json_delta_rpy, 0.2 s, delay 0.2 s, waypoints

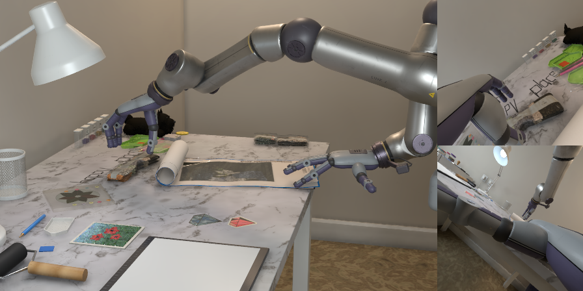R 334 278 715, 35 32 -88, 66 59 47, 106, tips 134 1 35, 30 126 133, 5 158 122, -21 151 116. L 746 519 808, 12 5 -99, -90 -42 -13, 74, tips 17 -6 137, 27 -97 138, 5 -96 138, -16 -97 134. Camera -645 1591 1284, 69 -68 -26, -70 -71 0

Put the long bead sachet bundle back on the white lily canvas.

{"right": {"position": {"x": -0.5, "y": -2.1, "z": -6.3}, "rotation": {"roll": -1.3, "pitch": 0.9, "yaw": 0.1}, "thumb": {"thumb_x": 0.0, "thumb_y": 0.0, "thumb_z": -0.1}, "index": {"index_x": -1.2, "index_y": -10.9, "index_z": 4.5}, "middle": {"middle_x": 0.0, "middle_y": -0.9, "middle_z": 0.2}, "ring": {"ring_x": 0.2, "ring_y": 0.0, "ring_z": 0.0}}, "left": {"position": {"x": 4.9, "y": -0.6, "z": -3.6}, "rotation": {"roll": -0.5, "pitch": 1.1, "yaw": -0.6}, "thumb": {"thumb_x": 0.8, "thumb_y": -0.4, "thumb_z": 0.3}, "index": {"index_x": -0.2, "index_y": -0.1, "index_z": 0.0}, "middle": {"middle_x": 0.0, "middle_y": -0.1, "middle_z": 0.0}, "ring": {"ring_x": -0.4, "ring_y": -0.2, "ring_z": 0.6}}}
